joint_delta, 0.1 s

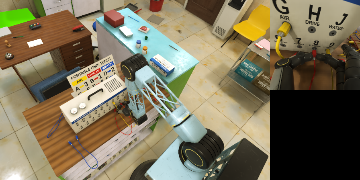R joints 4 73 -3 124 3 -75 84, 683 -98 44, 83 -16 -53, -9 -98 16, 7, tips 0 -18 159, 30 94 177, 0 12 161, -30 94 177. Torso joints 782. Base. Camera 147 449 1303, 36 -47 -80, -70 -71 9

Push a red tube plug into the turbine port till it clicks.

R500499501495501506499493t500510494i500500500m500485491r500500500
